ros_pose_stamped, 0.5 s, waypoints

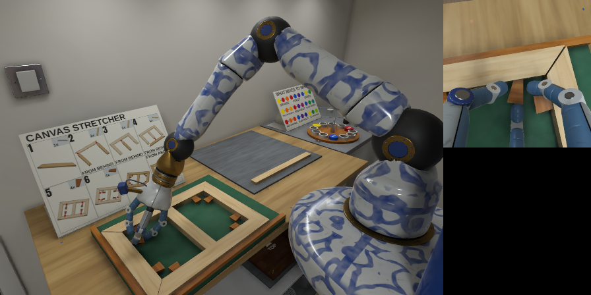R 493 352 843, 8 53 -85, 80 -54 -27, 31, tips 0 -23 146, 20 12 147, -20 12 146. Base. Camera -52 533 1325, 69 -59 -42, -66 -75 -2
pose: {position: {x: 0.4927, y: 0.3516, z: 0.8427}, orientation: {x: -0.865, y: -0.418, z: -0.156, w: 0.229}}
gripper: {position: 0.0309}
thumb: {thumb_x: 0.0000, thumb_y: -0.0233, thumb_z: 0.1465}
index: {index_x: 0.0202, index_y: 0.0121, index_z: 0.1466}
middle: {middle_x: -0.0205, middle_y: 0.0116, middle_z: 0.1465}
base: {forward: 0.0000, left: 0.0000, turn_left: 0.000}

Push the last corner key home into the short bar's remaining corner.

pose: {position: {x: 0.5011, y: 0.3584, z: 0.8457}, orientation: {x: -0.865, y: -0.418, z: -0.156, w: 0.229}}
gripper: {position: 0.0303}
thumb: {thumb_x: 0.0000, thumb_y: -0.0239, thumb_z: 0.1463}
index: {index_x: 0.0201, index_y: 0.0120, index_z: 0.1466}
middle: {middle_x: -0.0198, middle_y: 0.0118, middle_z: 0.1459}
base: {forward: 0.0001, left: 0.0000, turn_left: 0.000}
